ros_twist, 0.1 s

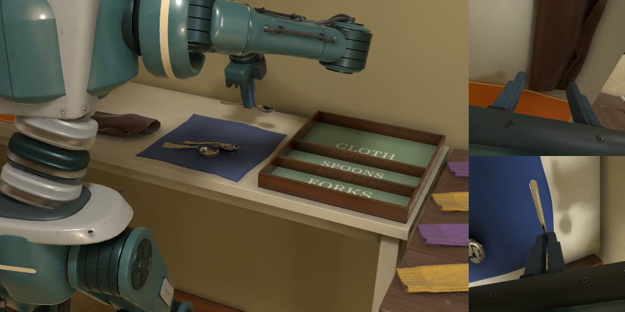R 477 -261 79, 24 -8 -97, 94 -25 25, 5. L 472 153 67, -1 0 -100, -98 21 1, 60. Base. Camera -992 -493 719, 87 16 -46, 18 -98 1

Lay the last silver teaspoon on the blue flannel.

right_twist: {linear: {x: -0.163, y: 0.131, z: -0.009}, angular: {x: 0.00, y: 0.00, z: 0.00}}
right_gripper: {position: 0.005}
left_twist: {linear: {x: 0.000, y: 0.000, z: 0.000}, angular: {x: 0.00, y: 0.00, z: 0.00}}
left_gripper: {position: 0.060}
cmd_vel: {linear: {x: 0.000, y: 0.000}, angular: {z: 0.00}}
